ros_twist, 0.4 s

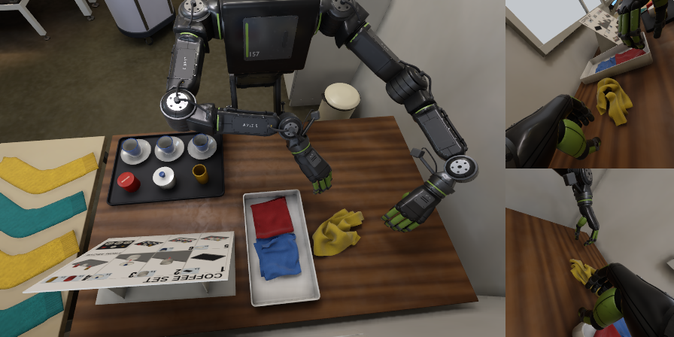R 501 119 116, 13 11 -99, 75 63 17, 36, tips 15 21 124, 21 72 126, 4 72 125, -12 73 122, -28 76 110. L 631 336 90, 9 -15 -99, -56 81 -17, 30, tips 15 -24 124, 21 -70 125, 4 -69 125, -12 -70 121, -28 -73 109. Base. Camera 780 -120 802, -44 5 -90, 10 100 1

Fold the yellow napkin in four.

right_twist: {linear: {x: 0.000, y: 0.000, z: 0.000}, angular: {x: 0.00, y: 0.00, z: 0.00}}
right_gripper: {position: 0.036}
right_thumb: {thumb_x: 0.000, thumb_y: 0.000, thumb_z: 0.000}
right_index: {index_x: 0.000, index_y: 0.000, index_z: 0.000}
right_middle: {middle_x: 0.000, middle_y: 0.000, middle_z: 0.000}
right_ring: {ring_x: 0.000, ring_y: 0.000, ring_z: 0.000}
right_little: {little_x: 0.000, little_y: 0.000, little_z: 0.000}
left_twist: {linear: {x: 0.005, y: -0.046, z: -0.001}, angular: {x: 0.04, y: 0.02, z: 0.08}}
left_gripper: {position: 0.033}
left_thumb: {thumb_x: 0.000, thumb_y: 0.003, thumb_z: 0.000}
left_index: {index_x: 0.000, index_y: -0.003, index_z: -0.002}
left_middle: {middle_x: 0.000, middle_y: -0.005, middle_z: -0.001}
left_ring: {ring_x: 0.000, ring_y: -0.003, ring_z: 0.000}
left_little: {little_x: 0.000, little_y: 0.000, little_z: 0.000}
cmd_vel: {linear: {x: 0.000, y: 0.000}, angular: {z: 0.000}}
